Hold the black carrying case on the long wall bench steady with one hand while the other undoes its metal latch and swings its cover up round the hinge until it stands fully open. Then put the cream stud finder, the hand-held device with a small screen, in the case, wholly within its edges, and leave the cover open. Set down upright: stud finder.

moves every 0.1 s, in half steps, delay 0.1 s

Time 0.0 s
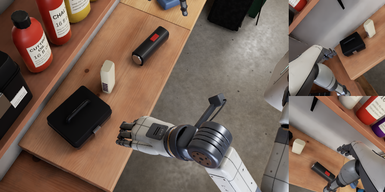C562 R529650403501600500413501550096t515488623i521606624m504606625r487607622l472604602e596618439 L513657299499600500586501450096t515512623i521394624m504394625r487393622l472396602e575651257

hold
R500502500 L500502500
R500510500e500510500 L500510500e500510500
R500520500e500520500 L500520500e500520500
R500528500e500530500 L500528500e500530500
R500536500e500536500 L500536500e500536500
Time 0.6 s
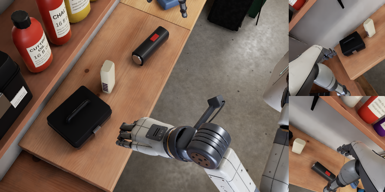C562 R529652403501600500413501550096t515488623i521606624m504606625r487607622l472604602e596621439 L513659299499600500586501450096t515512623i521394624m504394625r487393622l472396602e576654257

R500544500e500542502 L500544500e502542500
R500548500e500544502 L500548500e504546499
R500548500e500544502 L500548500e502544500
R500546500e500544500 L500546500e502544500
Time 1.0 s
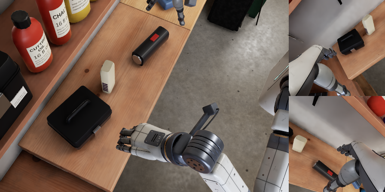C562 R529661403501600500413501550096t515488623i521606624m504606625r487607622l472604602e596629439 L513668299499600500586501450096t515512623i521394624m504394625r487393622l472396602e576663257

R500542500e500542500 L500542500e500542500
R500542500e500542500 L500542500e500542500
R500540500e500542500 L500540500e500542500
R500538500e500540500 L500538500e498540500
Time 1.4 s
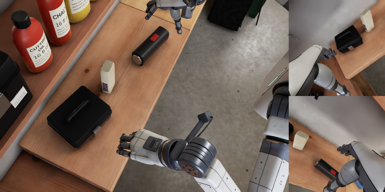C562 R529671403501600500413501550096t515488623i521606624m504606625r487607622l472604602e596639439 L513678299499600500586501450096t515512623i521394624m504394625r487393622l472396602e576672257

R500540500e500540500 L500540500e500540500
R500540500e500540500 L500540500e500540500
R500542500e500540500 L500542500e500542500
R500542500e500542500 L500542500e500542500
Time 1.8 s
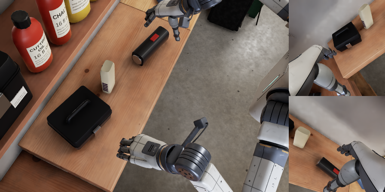C562 R529680403501600500413501550096t515488623i521606624m504606625r487607622l472604602e596648439 L513687299499600500586501450096t515512623i521394624m504394625r487393622l472396602e576681257

R500540500e500540500 L500540500e500540500
R500540500e500540500 L500540500e500540500
R500538500e500540500 L500538500e498540500
R500540500e500542500 L500540500e500542500
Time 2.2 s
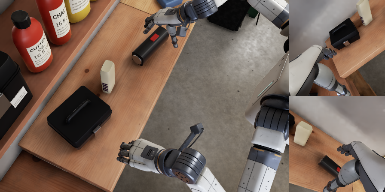C562 R529689403501600500413501550096t515488623i521606624m504606625r487607622l472604602e596657439 L513696299499600500586501450096t515512623i521394624m504394625r487393622l472396602e576690257

R500540500e500540500 L500540500e500540500
R500540500e500538500 L500540500e500538500
R500538500e500538500 L500538500e500538500
R500538500e500538500 L500538500e500538500
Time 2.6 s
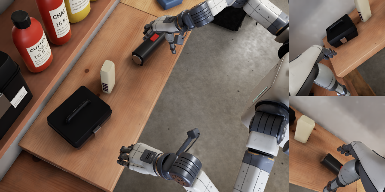C562 R529698403501600500413501550096t515488623i521606624m504606625r487607622l472604602e596666439 L513705299499600500586501450096t515512623i521394624m504394625r487393622l472396602e576699257

R500538500e500540500 L500538500e500538500
R500536500e500538500 L500536500e500536500
R500534500e500534500 L500534500e498534500
R500528500e500532498 L500528500e496532499
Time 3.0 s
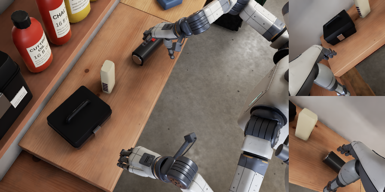C562 R529706403501600500413501550096t515488623i521606624m504606625r487607622l472604602e596674439 L513714299499600500586501450096t515512623i521394624m504394625r487393622l472396602e576708257

R500518500e500524498 L500518500e494524499
R500508500 L500508500
R500502500 L500502500
hold
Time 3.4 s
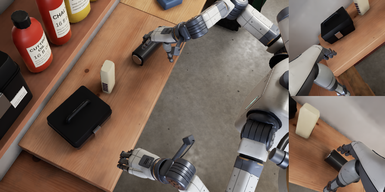C562 R529711403501600500413501550096t515488623i521606624m504606625r487607622l472604602e596679439 L513718299499600500586501450096t515512623i521394624m504394625r487393622l472396602e575713257

hold
hold
L469488527502502502500t500498501i500502501m500502500r500502500l500502501
L439474553505504505500t500489501i500512501m500512500r500512500l500509505
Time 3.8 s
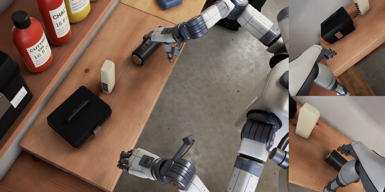C562 R529711403501600500413501550096t515488623i521606624m504606625r487607622l472604602e596679439 L512718300499600501586501450096t515512623i521394624m504394625r487393622l472396602e575713257

L427470564505506505500m500512500r500512500l500508504
L428470566507506505500t500487500i500512500m500512500r500512500l501507503
L427470564507506507500t500488500i500511500m500512500r500512500l501511503
L427472564508506509500t500487500i500512500m500512500r500512500l500513502
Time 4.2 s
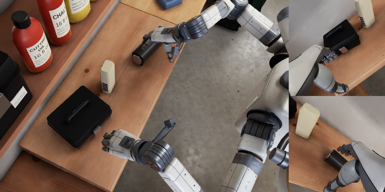C562 R529711403501600500413501550096t515488623i521606624m504606625r487607622l472604602e596679439 L497711314496600505584506446074t515498624i521409625m504408625r488408622l473408608e565697259

L427476564507506507500t500487500i500511500m500512500r500512500l499511500
L427482564507506507500t500495500i500501500m500501500r500505500l499502499e457432548
L427490564510506508500t501486498i500505499m500503499r500505500l500501499
L429498564510506508500t500501500i500501500m500501500
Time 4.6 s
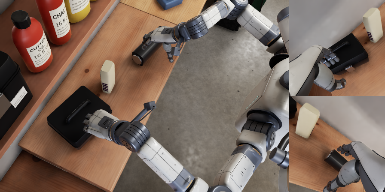C562 R529711403501600500413501550096t515488623i521606624m504606625r487607622l472604602e596679439 L481706328492599510581512442051t515485624i521419626m504418625r488420622l472419609e556679267

L429500564508506509500t500491499i500508499m500506499l500502500
L431504563507506507500t499503500i500502500m500504500
L436510556507504505500t500493500i500503500m500501500
L444516546t500504501i500498501m500500501
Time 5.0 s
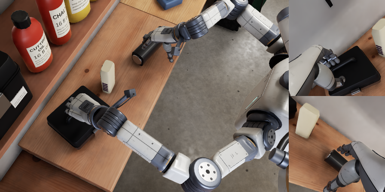C562 R529711403501600500413501550096t515488623i521606624m504606625r487607622l472604602e596679439 L466706341489598516577519439040t515480624i521425625m504424625r488423622l472421609e546671281

L467512527501500504500
Li500499500
L498500500
hold
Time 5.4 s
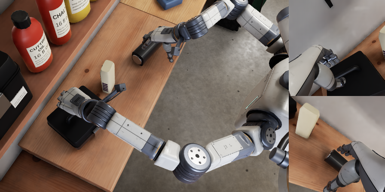C562 R529711403501600500413501550096t515488623i521606624m504606625r487607622l472604602e596679439 L460708346487598517577520439044t515482625i521424626m504423626r488423622l472421609e541672290

hold
L500520502t500494500i500505500m500506500r500505500l500504500
L502538502e501502496
L500542502i500505500m500506500r500505500l500504500e500502498
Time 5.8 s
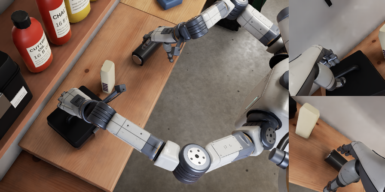C562 R529711403501600500413501550096t515488623i521606624m504606625r487607622l472604602e596679439 L460711347487598516577520439038t515480625i521426625m504426626r488425622l472423609e541672290

L500532502t500495500i500505500m500506500r500505500l500505500e500500500
L500524500t500496500i500505500m500506500r500505500e498500502
L500510500t500495500i500505500m500506500r500505500l500505500e500498502
L500504500t500495500i500505500m500506500r500505500l500505500e500498500
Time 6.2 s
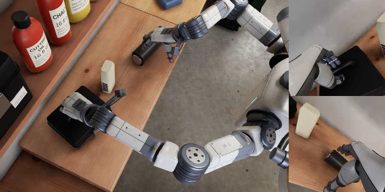C562 R529711403501600500413501550096t515488623i521606624m504606625r487607622l472604602e596679439 L460718347487598517577521439026t515474625i521433625m504434626r488432622l472429609e541672290

Lt500495500i500505500m500506500r500505500l500505500
Lt500495500i500505500m500506500r500505500l500506500
Lt500495500i500505500m500501499r500505500l501506500
Lt500495500i500506500r500506500l501506500
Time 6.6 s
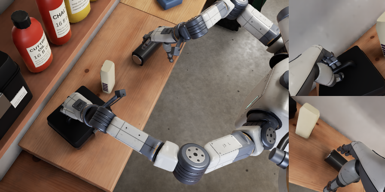C562 R529711403501600500413501550096t515488623i521606624m504606625r487607622l472604602e596679439 L460718347487598517577521439014t515468625i521439626m504440626r488438622l472436609e541672290

Lt499495500i500506500r500501500l500506500
L504496499t499495500i500500499m500499500l500506500
L510492500500496500500t500494498i500504498m500501499r500502499
L522492499500490500500t502483493i499511496m500505498r500504499
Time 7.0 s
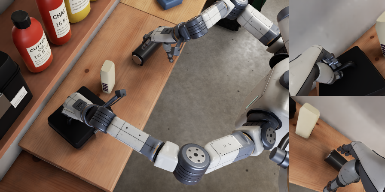C562 R529711403501600500413501550096t515488623i521606624m504606625r487607622l472604602e596679439 L460718347487598516577520440009t515464625i521441626m504439625r487439622l472443610e541672289

L533492501502486500500t504473487i499518493m500508497r501506498
L539494502502484500500t505469485i499519492m500508497r501506498
L537494503500484502500r501506498l500501500
L529498502500488502500l500502499
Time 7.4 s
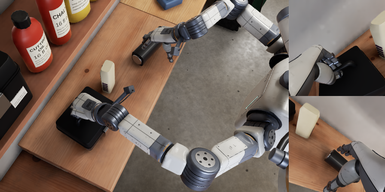C562 R529711403501600500413501550096t515488623i521606624m504606625r487607622l472604602e596679439 L467718347485598515583520448004t516462624i522443625m504442624r488441622l473445609e546667285

L516500501502494500500m501505498
L508500500
hold
L502498500500498500500
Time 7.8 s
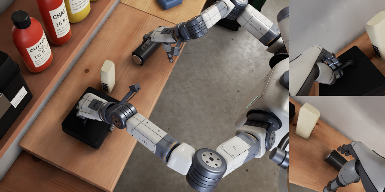C562 R529711403501600500413501550096t515488623i521606624m504606625r487607622l472604602e596679439 L470718347484598515585521451004t517461624i523443625m505442624r488442621l473446609e548663284

hold
L500498500
L500500500t502478490i497514494m500504498r500503499
L502502500t500492497i499505498m500501499r500501500
L504504497t500501500i501499500m500499500r500499500l500499500
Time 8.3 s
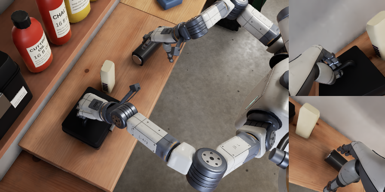C562 R529711403501600500413501550096t515488623i521606624m504606625r487607622l472604602e596679439 L470718347484598515585521452004t516461624i522443625m505442624r488442621l473446609e548663284

Lt500503500i501497500m500497500r500497500l500498500
Lt500505500i501495500m500495500r500496500l501497500
L502492500t499519500i500487499m500485500r500487500l499482500
L502478500t499526500i498479500m500480501r500481500l500466499
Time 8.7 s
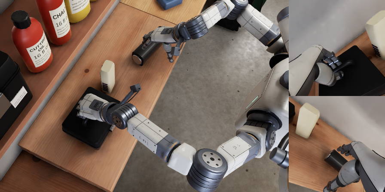C562 R529711403501600500413501550096t515488623i521606624m504606625r487607622l472604602e596679439 L471718347484598515585521452013t516466624i524438625m505438624r488438622l473442609e548663284

L502462500t499521500i498480500l500478501
L509454494498502500500m500489501r500488500l501490500
L527456484495510507500i499495500r500493500l500498500
L543466479494514511500
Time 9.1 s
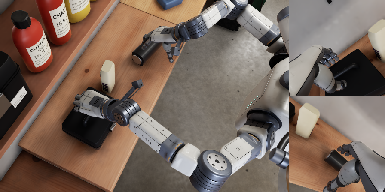C562 R529711403501600500413501550096t515488623i521606624m504606625r487607622l472604602e596679439 L472710346483598514584522451058t515490624i522416625m504418625r488418622l473416610e550662282

L532482485496510509500
L511494496
hold
hold
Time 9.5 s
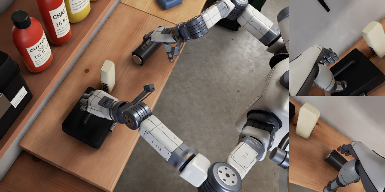C562 R529711403501600500413501550096t515488623i521606624m504606625r487607622l472604602e596679439 L478706343479597513580525445060t515491624i521415625m504416626r488416622l473414609e555663276

hold
Lt500502501i499497501m500505498r500501500
Lt500509501i497490501m500519489r500515495l501507501
Lt500516500i496486500m501537469r501536479l503528495
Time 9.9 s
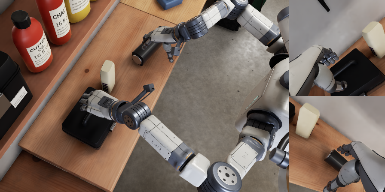C562 R529711403501600500413501550096t515488623i521606624m504606625r487607622l472604602e596679439 L478706343479597513580524445061t515492625i521413626m504420624r488417622l473414609e555663276

Lt500518498i495484497m501532460r502541455l507547473
Lm502518464r502525453l505536457
Lr501508472l502516459
Lm500501492l500502479
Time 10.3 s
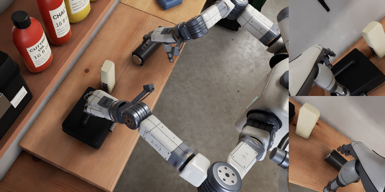C562 R529711403501600500413501550096t515488623i521606624m504606625r487607622l472604602e596679439 L478706343479597513580524445070t515511623i515396624m506456580r490460573l479462575e555663276

Lm500500497r500500498l500499492
Lr500500498l500499497
Lr500500498
Lr500500498
R496502489499494504500t500510501i500490501m500489500r500489500l500492504 L507502496497508505500t500484502i500517502r500499498
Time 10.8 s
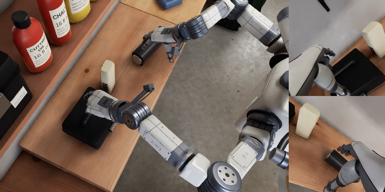C562 R529711403501600500413501550096t515488623i521606624m504606625r487607622l472604602e596679439 L478706343479597513580524445071t515512623i515395624m506457575r490461568l478461560e555663276

R486504464499482515500t500512501i500488501m500488500r500488500l500491505 L522506489491522516500t500483502i500518502
R478506443499472523500t500514501i500487500m500488500r500489500 L535508483489530525500t500486501i500515501
R475508436499468525500t500506500i500497500m500499500r500494500l501495502 L539508480488534529500t500490500i500511500
R475508440499470525500t500509501i500496501m500497500r500493500l501494502 L539510480485536528500t500490500i500509500
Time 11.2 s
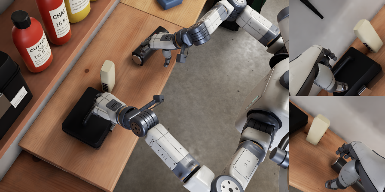C562 R525712394489599498407490536076t515502625i521592625m504593625r488594622l472596607e596681439 L483707340468594511566530431045t515495625i515413626m506457575r490460566l478461560e558668270

R476508442499470525500t500503500i500496500m500496500r500497500l500499500 L539512482485534528500t500491500i500504500
R475508440499468525500t500503500i500496500r500496500l500497501 L539512482485534528500t500498500i500503500
R475510438497468525500i500498499m500495500 L537510482485536528500t500498500e511640494
R475510440497470525500t500509500i500497500 L535514483485536528500t500501500i500502500l501500499
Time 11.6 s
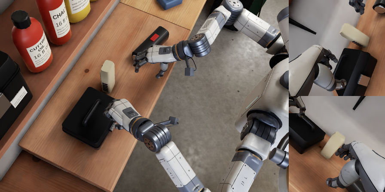C562 R519713381472596493405473514067t515507625i521588626m504590625r488588622l472591608e594686438 L490709337451586512538533414033t515487625i515421626m506457575r490460566l478461560e562692261

R476510442499470525500t500500499i500499500 L533518481485534528500t501493499i501508499m500500498r500500498l501500498
R475508440499470525500t500498500 L527520482485534528500t500498499i500503499m500500499r500500499l501500500
R474508442497470525500 L522526485485534528500i500498500r500500501
R474510444497468525500t500498500 L516532491485534528500m500500501r500500501l500500501
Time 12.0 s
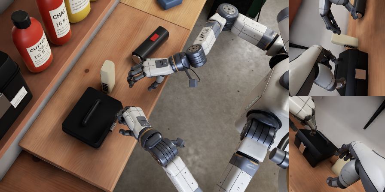C562 R513715367457589483411455493064t515508624i521586625m504587625r488587622l473590609e592692435 L496713333437576518507528404027t515483624i516426625m506457573r490460565l479461559e566715262

R474510444499470525500 L511536492485534528500
R472514444499474523500 L507538493485536528500
R470518451499480516500 L503542495483536528500
R466522462498490509500 L500544498486534529500
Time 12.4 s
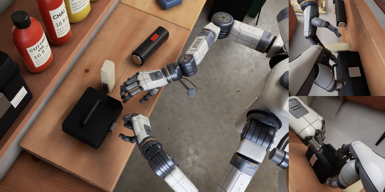C562 R506717354448580471423441476065t515507624i521586625m504587625r488587622l473590609e590699431 L498720332428564528477516404030t515484624i515422625m506457574r490460566l479461560e572725265

R465524470499496504500 L500546498486534529500
R473520479 L500536498488528523500
R486510491 L500516500494514511500
L500502500
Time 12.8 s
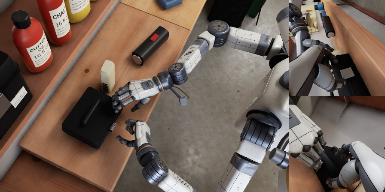C562 R500722348446579469426439473065t515507624i521586625m504587625r488587622l473590609e586702424 L498728332425553539455501411030t515484624i515422625m506457574r490460566l479461560e574730267

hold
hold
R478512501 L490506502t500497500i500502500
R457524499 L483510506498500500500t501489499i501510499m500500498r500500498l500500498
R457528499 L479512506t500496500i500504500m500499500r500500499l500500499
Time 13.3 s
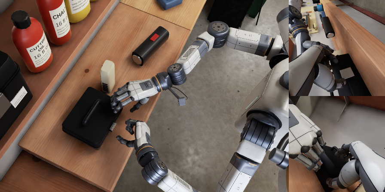C562 R498723348446578469426438473065t515507624i521586625m504587625r488587622l473590609e585703422 L498729332424553539455500411030t515484624i515422625m506457574r490460566l479461560e574730267

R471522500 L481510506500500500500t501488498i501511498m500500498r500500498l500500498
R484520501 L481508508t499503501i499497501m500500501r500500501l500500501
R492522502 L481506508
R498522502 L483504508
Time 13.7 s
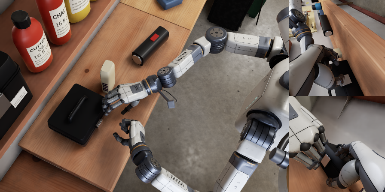C562 R491728348446578469426439473065t515507624i521586625m504587625r488587622l473590609e584704417 L493731334424553538455500411016t516474623i516431625m506456573r490460565l478461558e571729268

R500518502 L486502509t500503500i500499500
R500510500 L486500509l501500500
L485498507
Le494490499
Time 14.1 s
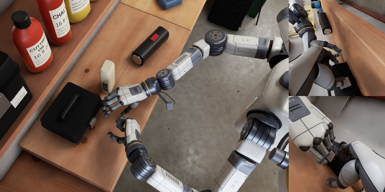C562 R491732348446578469426438474065t515507624i521586625m504587625r488587622l473590609e584707416 L490732335424553538455500411025t515481624i515426626m506456574r490460566l478461560e567728269

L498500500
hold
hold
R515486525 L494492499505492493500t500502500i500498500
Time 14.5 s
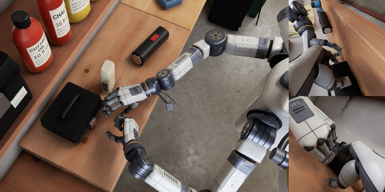C562 R491732348446578469426438474065t515507624i521586625m504587625r488587622l473590609e584707416 L488732336424553538455500411025t515481624i515426626m506456574r490460566l479461560e567727269

R530472549 L487482498509480486500
R540464557 L482466502514470479500
R544464546 L477454507517464474500
R539468533 L473448508518460470500
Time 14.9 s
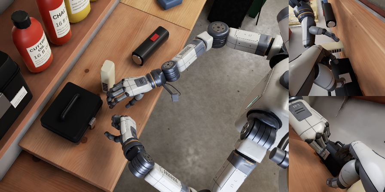C562 R496727356446578469426438474065t515507624i521586625m504587625r488587622l473590609e588705427 L486728336425558532467510406027t515483624i515424626m506456574r490460566l479461560e565725269

R531478520 L473446510518460470500
R517488511 L471448510519460472500
L469452510519460472500
L466458511518460470500
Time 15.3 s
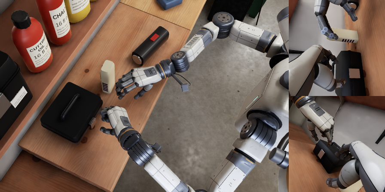C562 R503722362446578469426438474065t515507624i521586625m504587625r488587622l473590609e592702434 L480717337432570519500526404027t515483624i515424626m506456574r490460566l479461560e559715268

L462464514518460470500
L455470519521458471500
L451478520521458471500
L450484523519460472500
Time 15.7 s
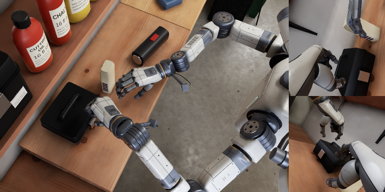C562 R503722362446578469426439474065t515507624i521586625m504587625r488587622l473590609e592701434 L472709340445583511536535414027t515483624i515424626m506456574r490460566l479461560e549711276

L448488525519460472500
L446488525519460472500
L444492524519460472500
L444504526519460474500
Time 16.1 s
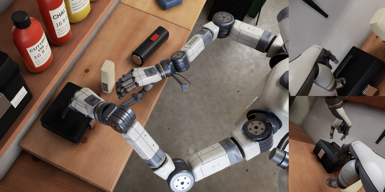C562 R503722362446578469426439474065t515507624i521586625m504587625r488587622l473590609e592701434 L461707345462592509568534435027t515483624i515424626m506456574r490460566l479461560e539709292

L448516525518464476500
L466516515509478486500
hold
hold
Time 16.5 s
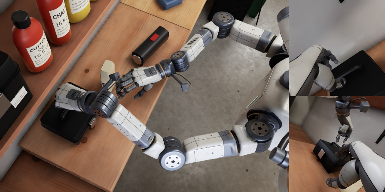C562 R503722362446578469426439474065t515507624i521586625m504587625r488587622l473590609e592701434 L451709349476596512586527457027t515483624i515424626m506456574r490460566l479461560e534703305

hold
L501518504t500495500i499506500
L501536506
L501540504t500495500i500506499
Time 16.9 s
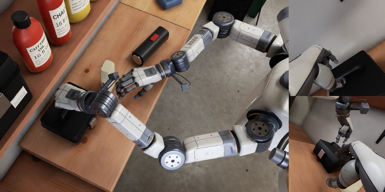C562 R503722362446578469426439474065t515507624i521586625m504587625r488587622l473590609e592701434 L451710350475596512586527458026t515482624i515425626m506456574r490460566l479461560e535704305

L500534502t500496500i500507499
L502522500t500496500i500506500
L502510500
L500504500t500496500i500504500
